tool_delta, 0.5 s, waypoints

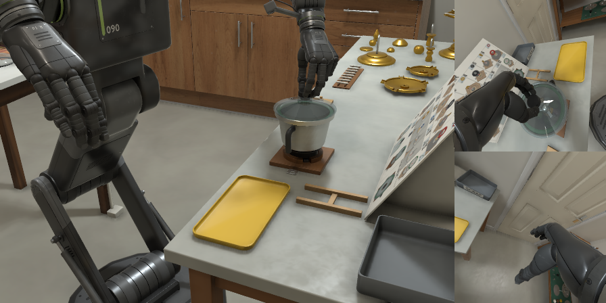R -219 264 615, 0 100 0, 76 0 -65, 96, tips 15 -12 123, 21 106 124, 4 106 125, -13 107 122, -28 104 102. L 176 399 1088, -14 99 -4, -28 0 96, 26, tips 15 -23 124, 24 -64 126, 6 -64 125, -10 -43 56, -22 -42 51. Base. Camera 584, -1 46 89, 100 3 0

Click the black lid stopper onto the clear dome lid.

R500499500500500500500 L499501512500500500485t502479494i498509497m499511495r500500500l500500500 B500500500
